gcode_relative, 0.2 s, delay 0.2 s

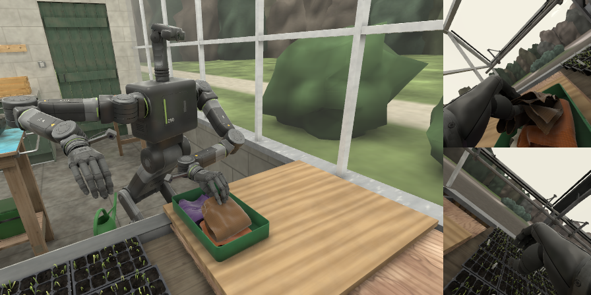R 383 -533 1059, 56 -12 -82, 80 -19 57, 30, tips 15 24 124, 21 69 126, 4 69 126, -12 70 122, -27 72 109. L 465 -197 884, 72 -13 -68, -67 12 -73, 1, tips 15 -35 126, 22 -51 126, 4 -51 128, -13 -47 122, -28 -49 109. Base. Camera 963 -796 1379, -58 73 -36, 79 61 -4

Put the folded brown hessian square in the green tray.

T1 G91 G1 X0.0 Y0.0 Z0.0 A0.0 B0.0 C0.0 S29.6
T2 G91 G1 X-3.0 Y-0.4 Z-3.0 A0.0 B0.0 C0.0 S0.0
